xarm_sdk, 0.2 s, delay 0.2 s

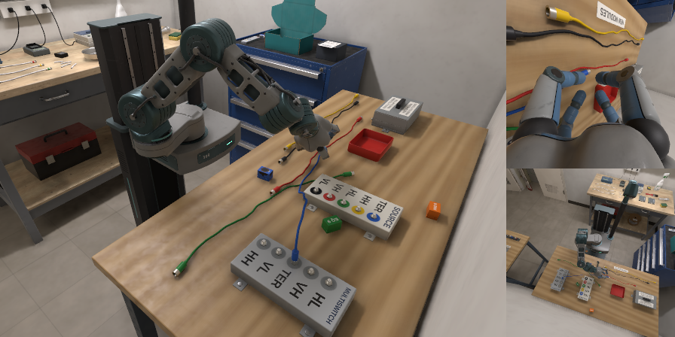R 452 217 68, -9 76 -65, 66 53 53, 32, tips 0 -25 157, 25 0 157, 0 25 157, -26 0 157. Base. Camera 816 -606 583, -49 65 -58, 79 62 2
arm.set_servo_cartesian([451.7, 216.6, 67.8, 140.8, -33.6, 152.9])
arm.set_gripper_position(167)
arm.move_thumb(0.0, -25.2, 157.1)
arm.move_index(25.3, 0.0, 157.2)
arm.move_middle(0.0, 25.3, 157.0)
arm.move_ring(-25.6, 0.0, 157.3)
base.move(0.0, 0.0, 0.0)

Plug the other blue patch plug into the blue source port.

arm.set_servo_cartesian([452.9, 216.4, 60.8, 140.2, -33.4, 153.2])
arm.move_thumb(0.0, -24.7, 157.1)
arm.move_index(25.4, 0.0, 157.1)
arm.move_middle(0.0, 25.4, 157.0)
arm.move_ring(-24.8, 0.0, 156.7)
